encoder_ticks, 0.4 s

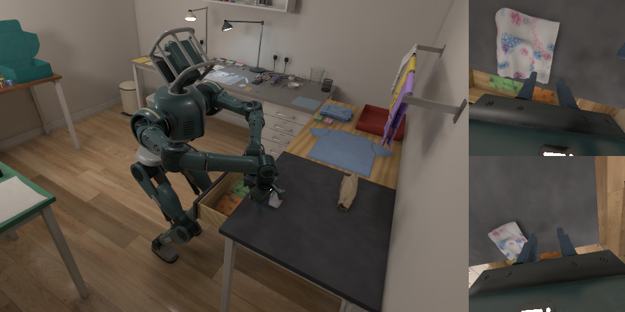R joints 103 31 -106 67 -69 81 41, 579 -188 854, 0 14 -99, -13 -98 -14, 40. L joints 97 -13 -103 55 97 -88 66, 506 -92 814, 9 14 -99, 0 -99 -14, 40. Torso joints 246. Base. Camera 826 -914 1592, -39 73 -57, 86 51 6
3220,2396,840,2810,1260,2973,2512,40,3156,1903,872,2670,3147,1052,2801,40,246,0,0,2048

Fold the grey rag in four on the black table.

3280,2483,817,2891,1233,3014,2616,44,3147,1916,886,2645,3155,1056,2771,44,246,0,0,2048
